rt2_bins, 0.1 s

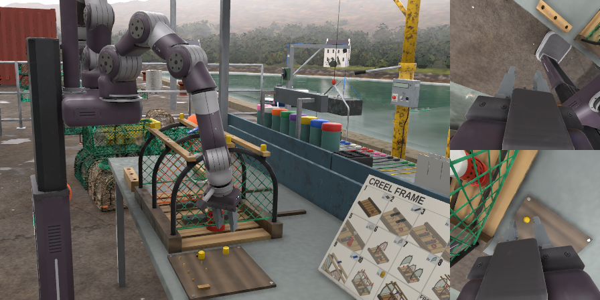R 299 -462 98, 25 21 -94, 62 -78 -1, 36. L 37 468 470, 0 1 -100, 25 -97 -1, 40. Base. Camera -241 -1592 591, 41 88 -21, 91 -42 2

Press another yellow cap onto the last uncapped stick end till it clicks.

0 128 128 125 128 127 129 156 128 128 128 128 128 128 146 128 128 128
